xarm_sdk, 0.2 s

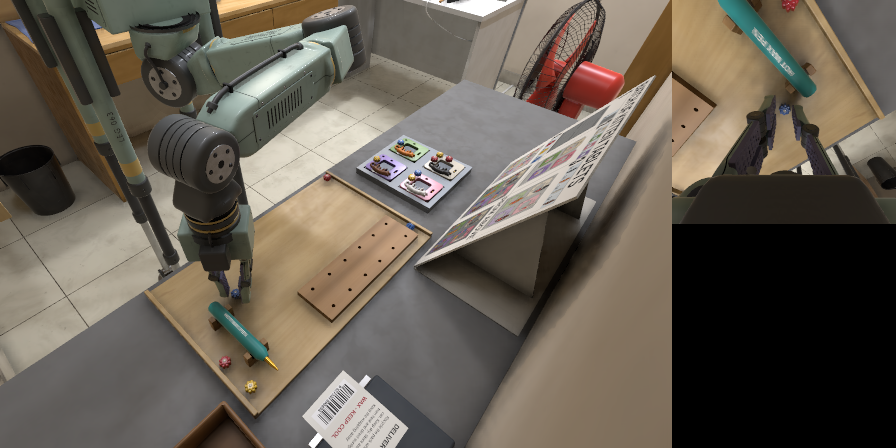R 668 -180 41, 0 0 -100, -63 -77 0, 21. Base. Camera 996 -302 520, -48 50 -72, 70 72 3
arm.set_servo_cartesian([668.1, -179.6, 40.6, -179.9, 0.1, -39.3])
arm.set_gripper_position(147)
base.move(0.0, 0.0, 0.0)

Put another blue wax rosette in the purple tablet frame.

arm.set_servo_cartesian([667.2, -179.9, 36.6, -180.0, 0.0, -39.3])
